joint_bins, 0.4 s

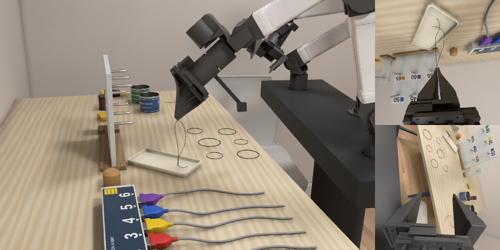R joints -36 -54 155 63 41 63, 216 -222 171, 59 51 -63, 79 -20 58, 75. L joints 15 14 110 9 103 12, 521 209 137, 75 4 -66, -5 100 0, 1. Camera 583 1233 476, -7 -94 -33, -100 8 0

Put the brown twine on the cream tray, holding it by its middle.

128 128 128 128 128 128 255 137 169 114 98 135 133 3
